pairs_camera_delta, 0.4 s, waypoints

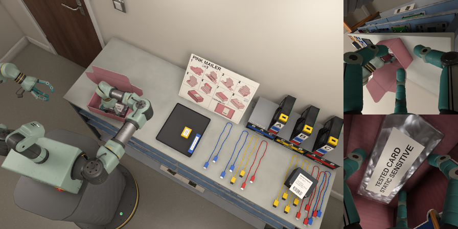R -369 -37 1629, 0 41 91, -34 86 -39, 105, tips 0 -70 146, 47 31 148, -46 31 148. L -721 -114 1518, 67 51 53, -65 7 76, 50, tips 0 33 147, 28 -16 146, -28 -16 146. Base. Camera 1492, 0 -41 -91

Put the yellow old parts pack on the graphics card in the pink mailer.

R: position x=+0 y=+0 z=+0 grip=+18 thumb thumb_x=+0 thumb_y=+0 thumb_z=+1 index index_x=+12 index_y=+4 index_z=-1 middle middle_x=-13 middle_y=+5 middle_z=-1 | L: position x=+0 y=+0 z=+0 rotation rx=+0.0 ry=-0.1 rz=+0.0 grip=+1 thumb thumb_x=+0 thumb_y=+0 thumb_z=+0 index index_x=+0 index_y=+0 index_z=+0 middle middle_x=+0 middle_y=+0 middle_z=+0 | base forward=+0 left=+0 turn_left=+0.0
